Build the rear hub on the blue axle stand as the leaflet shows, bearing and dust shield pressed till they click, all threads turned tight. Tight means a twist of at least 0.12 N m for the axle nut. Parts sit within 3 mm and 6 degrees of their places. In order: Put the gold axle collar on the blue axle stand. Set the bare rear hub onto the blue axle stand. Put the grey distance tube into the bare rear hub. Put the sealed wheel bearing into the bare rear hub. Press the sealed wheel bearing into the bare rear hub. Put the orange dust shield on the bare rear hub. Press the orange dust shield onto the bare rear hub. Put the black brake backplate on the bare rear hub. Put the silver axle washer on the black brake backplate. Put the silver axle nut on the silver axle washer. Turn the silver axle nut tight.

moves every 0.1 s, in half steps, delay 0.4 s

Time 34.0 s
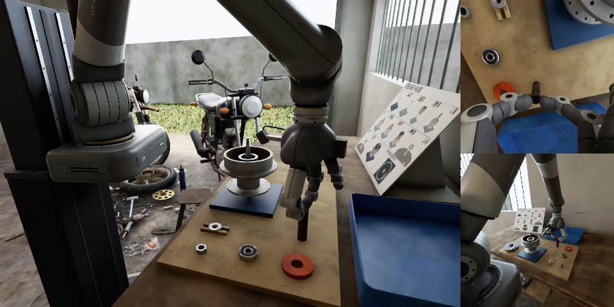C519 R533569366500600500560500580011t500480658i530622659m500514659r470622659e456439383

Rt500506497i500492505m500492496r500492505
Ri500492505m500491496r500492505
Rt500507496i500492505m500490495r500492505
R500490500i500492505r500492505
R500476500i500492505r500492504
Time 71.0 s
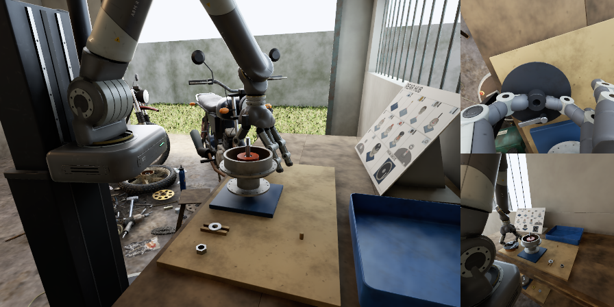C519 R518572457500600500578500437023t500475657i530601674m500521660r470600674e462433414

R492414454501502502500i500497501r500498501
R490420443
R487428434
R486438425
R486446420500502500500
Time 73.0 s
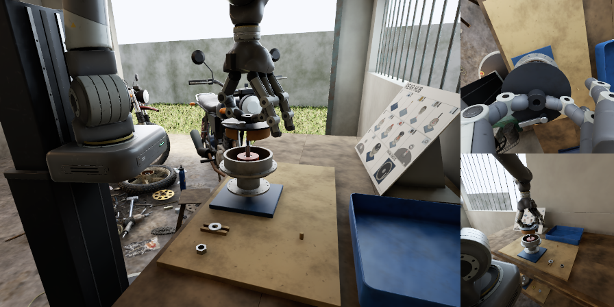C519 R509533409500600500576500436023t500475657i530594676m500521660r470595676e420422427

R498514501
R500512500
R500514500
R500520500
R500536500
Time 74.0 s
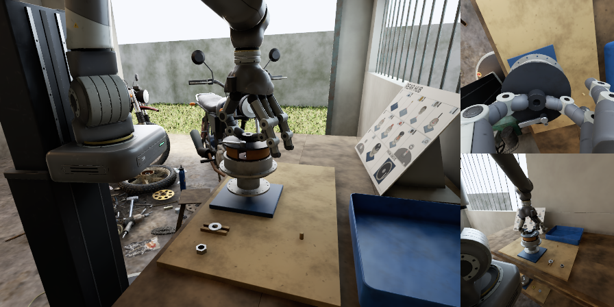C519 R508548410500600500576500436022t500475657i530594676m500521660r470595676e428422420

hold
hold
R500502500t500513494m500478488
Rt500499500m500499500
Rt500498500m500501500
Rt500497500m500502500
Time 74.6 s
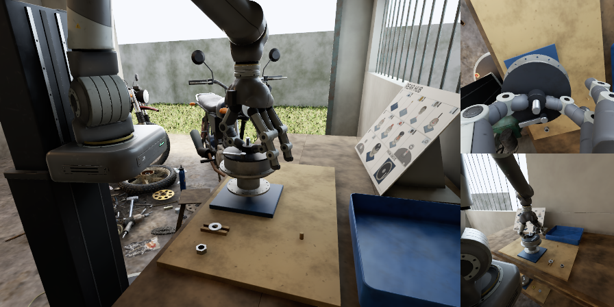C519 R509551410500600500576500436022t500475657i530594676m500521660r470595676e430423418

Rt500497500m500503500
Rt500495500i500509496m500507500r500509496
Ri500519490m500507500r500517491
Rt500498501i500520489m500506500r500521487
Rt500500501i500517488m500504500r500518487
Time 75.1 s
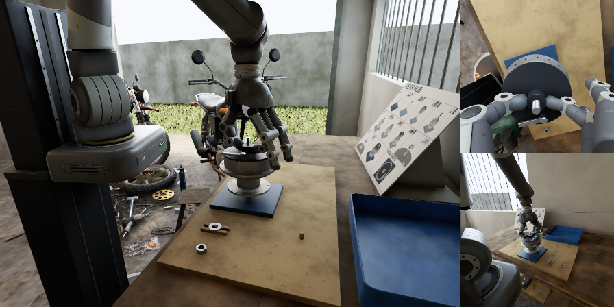C519 R509552410500600500576500436029t500472657i530594676m500523660r470595676e430423418

Ri500512491r500512491
R500488500t500501500i500509493m500501500r500509493
R500466500i500506495
R498450497m500498500
R496448493r500501499
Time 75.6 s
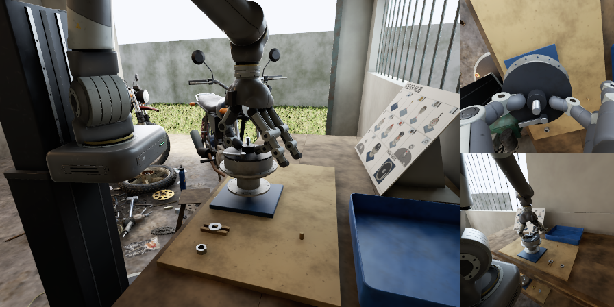C519 R509552410500600500576500436039t500468658i530619662m500530660r470619662e430423418

R488464479500512500500i500502498
R477488460501536502500
R470504453501554502500
R470508453500564500500r500502498
R473510458498568501500
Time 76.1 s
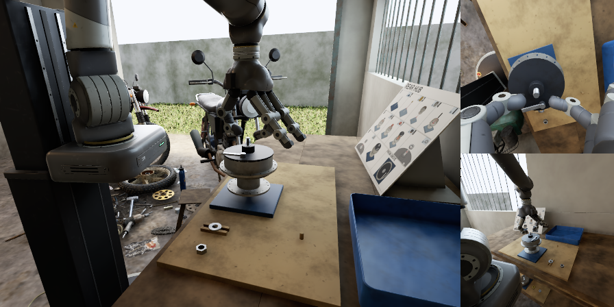C519 R507541407501600500574499433037t500469658i530623658m500529660r470624658e423422424

R475510461498568501500i500503497
R479512464500568500500e503500505
R480512465500568500500
R479512468500570500500
R480514470500568500500
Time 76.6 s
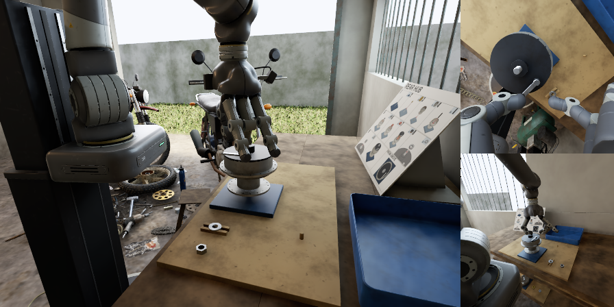C519 R500543395500600500522500403037t500469658i530623659m500529660r470623659e421422425

R483516471498568501500
R484520472498568501500
R485524474500568500500
R483526475500568500500
R486528476498568501500
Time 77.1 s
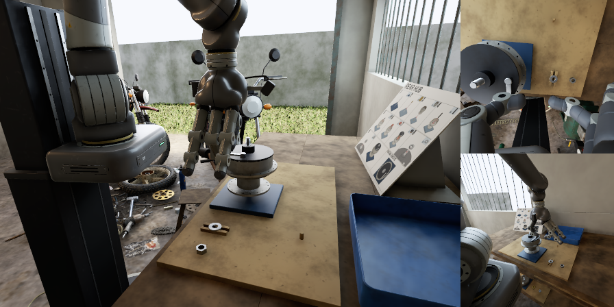C519 R494547386500600500457500410037t500469658i530622659m500529660r470623659e422422424

R488532479498568501500
R487538482500568500500
R488542484499568498500
R492546486497568499500
R494550490498566501500
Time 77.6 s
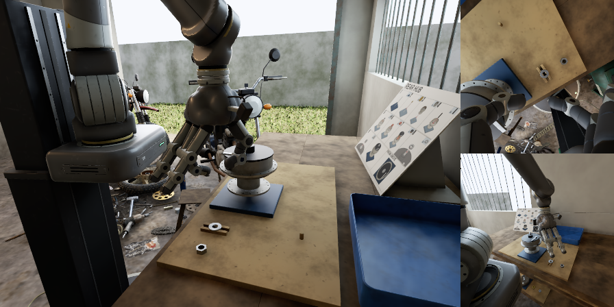C519 R490554379500600500410500456037t500469658i530622659m500529660r470623659e425422418

R496552493500554500500
R498546497499534498500e520510456
R499532498499516498500e513508467
R498514501500506500500
hold
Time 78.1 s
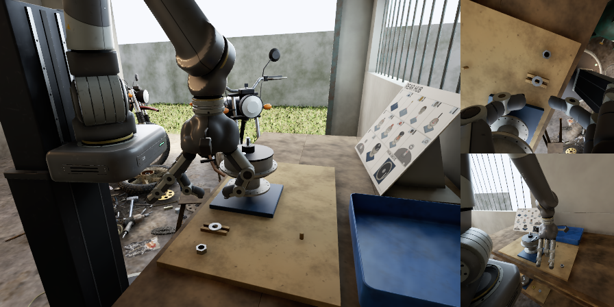C519 R488568376500600500401500516037t500469658i530622659m500529660r470623659e431424407

hold
hold
R499522498t500501500i500502498m500498500r500502498
R499544498t500506498i500499500m500491497r500499501
R501548497t500503499i500502498m500496499r500502498
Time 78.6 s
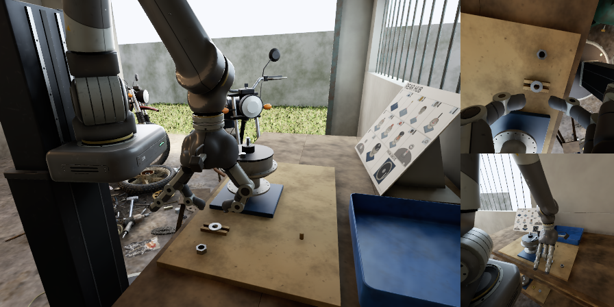C519 R488572376500600500403500523037t500469658i530622659m500529660r470623659e433425402

R501540497t500507497i500500499m500490496r500499501e534514478
R500522500t500499501i500503497m500503502r500503497
hold
Ri500507494
R499500498r500504496
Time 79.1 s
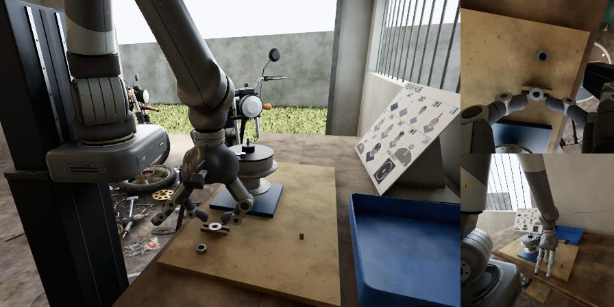C519 R487582375500600501403500523026t500473656i530619662m500522658r470622660e440428395

Ri500507494
R499500498
Rm500501500
R499500498
hold
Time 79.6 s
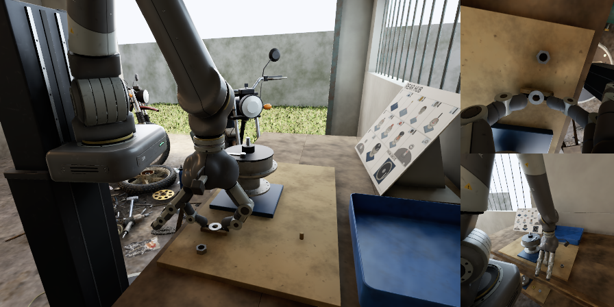C519 R487582376500600500403500523031t500472658i530622659m500526660r470622660e440429395

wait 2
Rt500505500m500495500r500503497
hold
Rt500505500
Rt500503500m500495500
Rt500503500m500495500
Rt500503500
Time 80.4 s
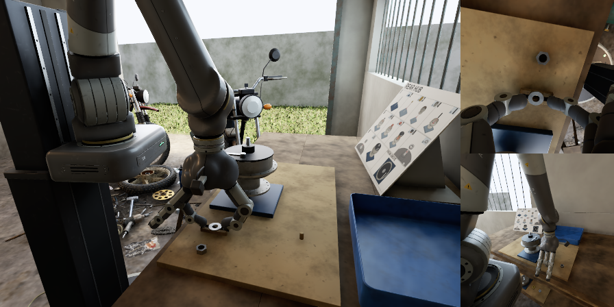C519 R487582375500600500403500523028t500473658i530625657m500524660r470621660e440429395

Rt500499499m500499499
Rt500501498i500498502m500495497r500502498
Rt500504497i500494506m500492495r500497502
Ri500490508m500491496r500494505
Rt500506498r500493505
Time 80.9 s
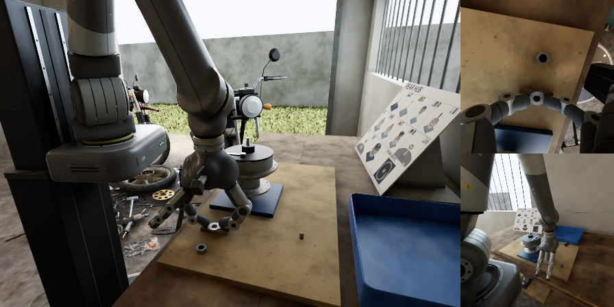C519 R487582375500600500403500523020t500477658i530625657m500520660r470621660e440429395

Ri500492506r500495503
Rt500507497i500492505m500492497r500496503
Ri500492505m500491497r500493504
Ri500492505r500493504
R500496500i500492505r500496502
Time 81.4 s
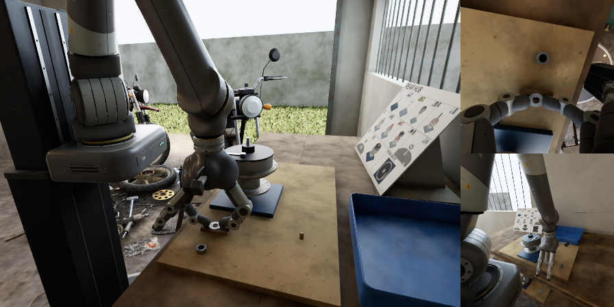C519 R487582375500600500403500523019t500476658i530615665m500518659r470612667e440429395

R500488500i500492505r500495503
R500476500i500494503r500495503
R501464502
R504448507
R507426512i500497501m500490495r500499500
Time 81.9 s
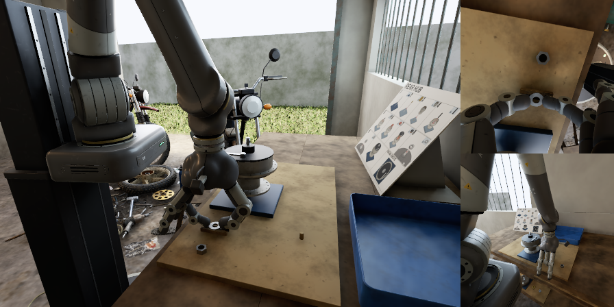C519 R487582375500600500403500523018t500477658i530603673m500518660r470604672e439428396

R513414522
R521412536500498500500
R529418550i500498501r500497501
R535428561
R539438567
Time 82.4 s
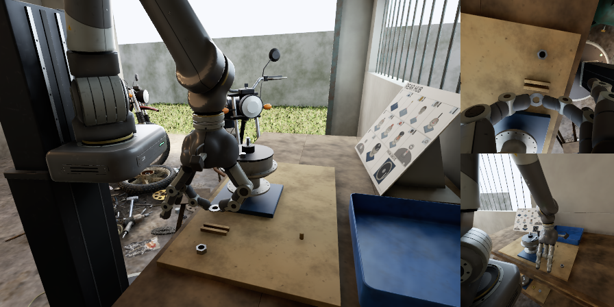C519 R488567377500600500403500523018t500477658i530597675m500518660r470599675e429423411

R542446573501498502500t500506497r500498501
R544454576
R544462576
R538478566
R526502545
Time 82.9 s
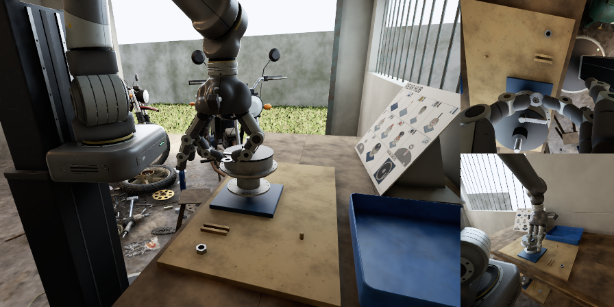C519 R498546393500600499403500522018t500477658i530594676m500518660r470596676e421422425

R516512523
R507510508
R501504502
R500500500502500499500
R500500500
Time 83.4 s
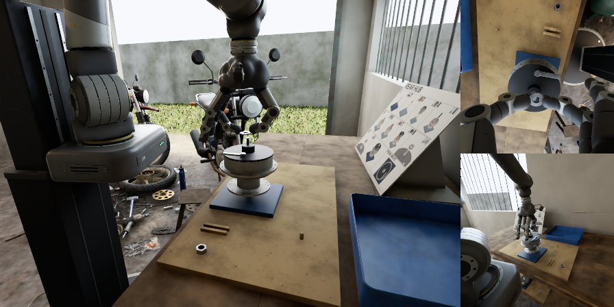C519 R507541409499600499402500522018t500477658i530594677m500518660r470595676e424422424

hold
hold
R502502499
R502506499
R502510499
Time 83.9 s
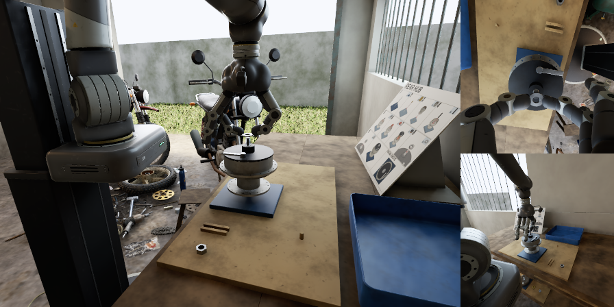C519 R508541410500600500402500522018t500477658i530594677m500518660r470595676e424422424

R500512500
R500512500
R500516500
R500518500
R500518500
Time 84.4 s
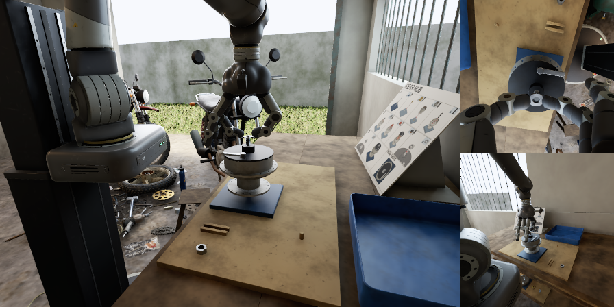C519 R508543410500600500402500522018t500477658i530594677m500518660r470595676e425422422

R501512502
hold
hold
R500500500t500505498m500492496
Rt500502499m500497499
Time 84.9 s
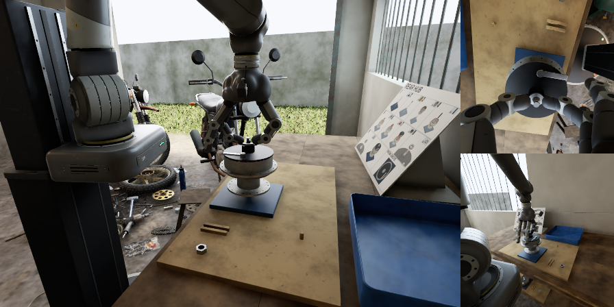C519 R508547410500600500402500522018t500477658i530594677m500518660r470595676e427422420

Rt500499500m500501500
Rt500498500m500502500
Rt500496500m500504500
Ri500511494m500506500r500511494
Ri500517491r500519490
Rt500499500i500517490r500520488
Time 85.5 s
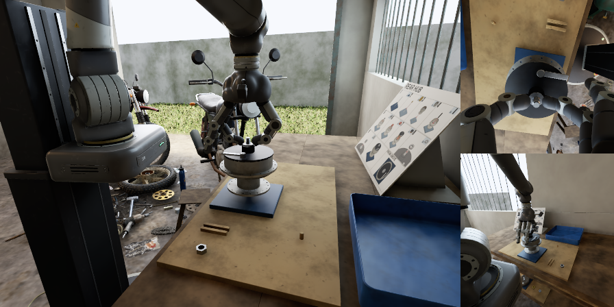C519 R508547410500600500402500522019t500477658i530594677m500518660r470595676e427422420

Ri500516489r500515489
Ri500514489r500510491
R500496500i500511492r500511490
R500478500i500507495r500511491
R498462497
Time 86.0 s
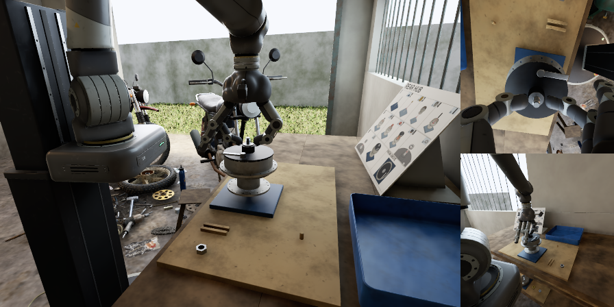C519 R508547410500600500402500522028t500473658i530611668m500524660r470614666e427422420

R491464484r500505496
R484482468r500503497
R471508445500504500500
R462530427500506500500r500501499
R460544419500508500500
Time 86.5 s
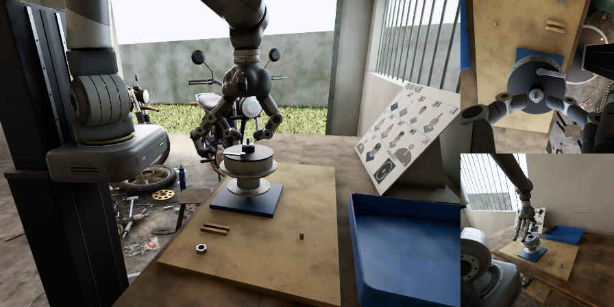C519 R508542409500600500402500521029t500473658i530624657m500525660r470623659e423422424

R463552417500508500500
R464554419498510501500
R464554419498510501500
R461556421498510501500
R459556422498510501500
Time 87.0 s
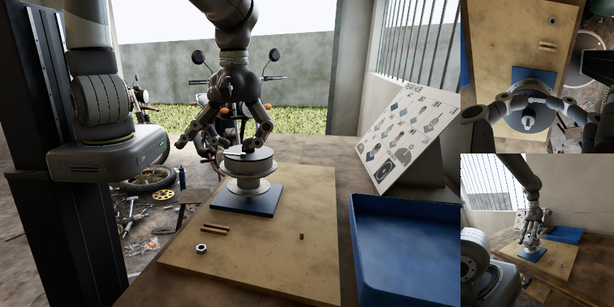C519 R499548392500600501403500526029t500473658i530624657m500525660r470625657e424422420

R458554427497508499500
R457554435497506499500
R466546453e510512450
R478534471
R490518487
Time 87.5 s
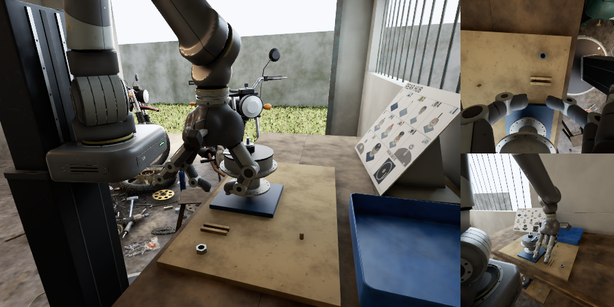C519 R488563370500600501406500535029t500473658i530624657m500525660r470625657e431424406

hold
hold
R500498500
R499500498500504500500t500501500m500499500
R501510497500520500500
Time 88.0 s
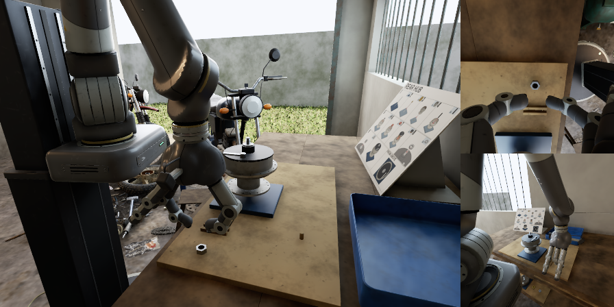C519 R481573360500600500407500536029t500473658i530624657m500525660r470625657e433426398

R502520496500534500500
R502520496500532500500
R501516497500524500500
R499514498500522500500
R501512497500522500500
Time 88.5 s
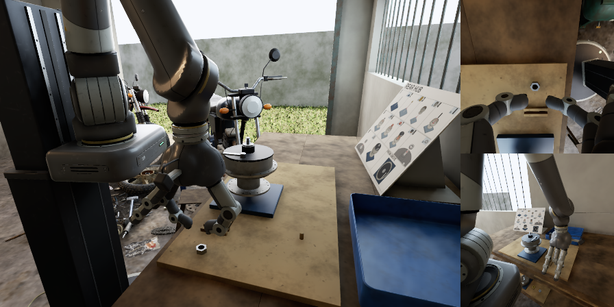C519 R481574360500600500411500546027t500473658i530624657m500524660r470625657e434427396

R502512499500522500500
R502516499500518500500
R499524498500510500500
R499522498500504500500
R500512500
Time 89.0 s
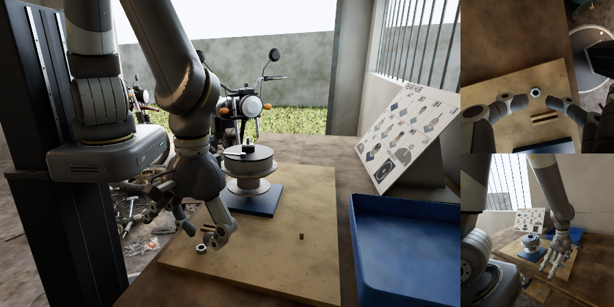C519 R482579359500600500425500566027t500474658i530624657m500524660r470625657e440428396

hold
hold
Rt500504500m500496500
Rm500495500
Rt500504500m500495500
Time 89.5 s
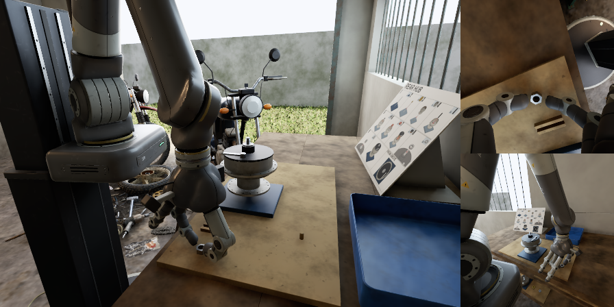C519 R482583359500600500430500571027t500474658i530624657m500524660r470625657e445430395

Rt500504500m500495500
Rm500495500
Rt500503500m500495500
Rt500504500m500495500
Rt500501499m500498499
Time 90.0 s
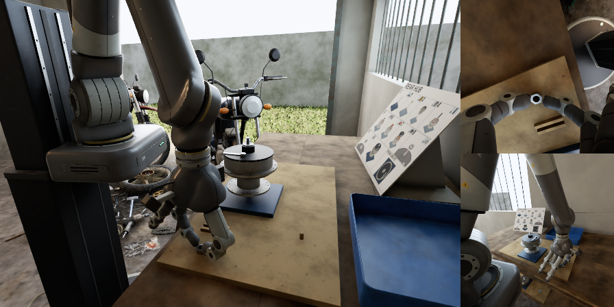C519 R482583359500600500430500571017t500478658i530624657m500518660r470625657e445430395

Rt500502498i500498502m500495497r500496503
R500500500t500503498i500496503m500494497r500495505e509500511
R500498500i500496504r500493505
Rt500504498i500496503m500494497r500493506
Rt500505498i500494505m500493497r500494505
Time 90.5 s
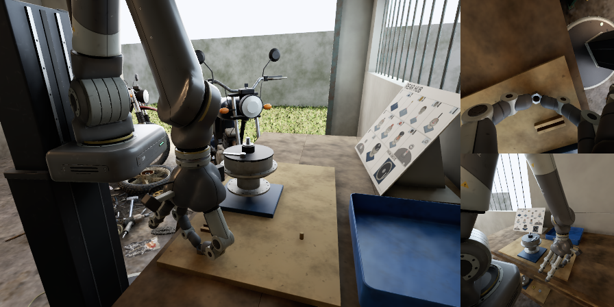C519 R482583359500600500430500571012t500480658i530624658m500515660r470624658e444430395

R500500500t500505497i500494505r500493505
Rt500506497i500494505m500492496r500496502
Ri500497502m500490496r500497502
R500492500t500507497i500499500m500490495r500495503
R500480500t500508496m500489494r500493504
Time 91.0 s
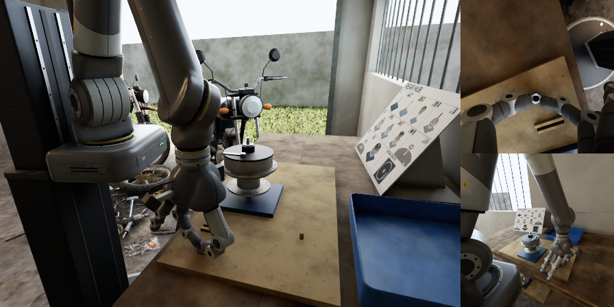C519 R482583359500600500430500571011t500480658i530616664m500514660r470614666e445430396

R502466503500494500500i500502499m500488494e484486532
R504454507500482500500i500503498m500487493r500494503
R515442517500460500500
R520436526500438500500t500509495i500499500m500486492r500495503
R523442531500428500500t500510494i500498501m500485491r500495503
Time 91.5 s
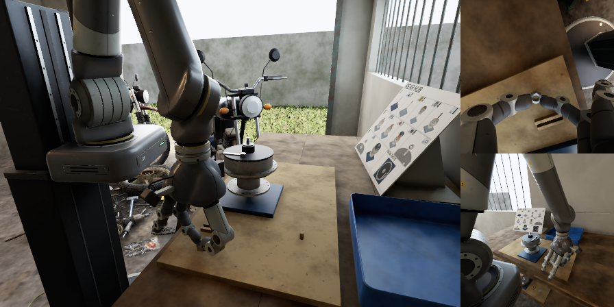C519 R482578359500600500429500570011t500480658i530609670m500514661r470605671e443428400

R525452534500424500500i500496502r500495503
R523460535501424502500i500493504r500496502
R523464535501426502500i500493504r500497501
R523468535500426500500i500492504
R520470535500424500500
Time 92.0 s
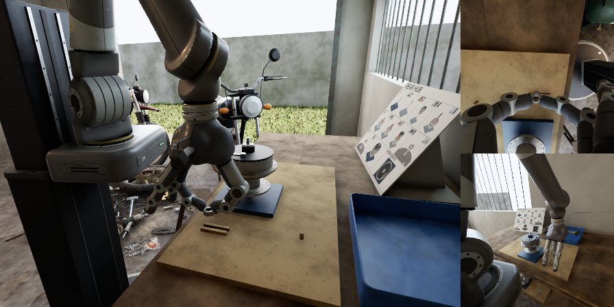C519 R487563366500600500402501520011t500480658i530609669m500514661r470598675e432424410

R518472536502424499500i500495503r500499501
R519474537503426501500i500494502
R519474537501426502500
R518476538500424500500
R517476541502424499500
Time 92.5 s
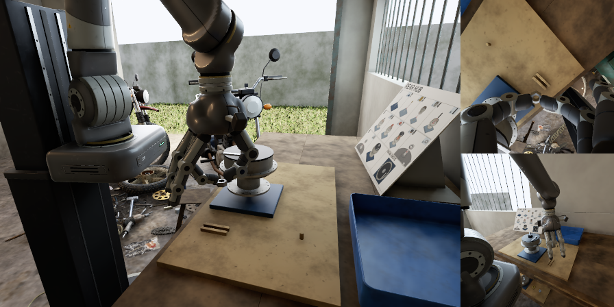C519 R493554376500600499414500449011t500480658i530599674m500514661r470595676e427422416

R517474541502424499500
R517476541500426500500
R517476546500426500500
R519474549501424502500
R524472549501424502500
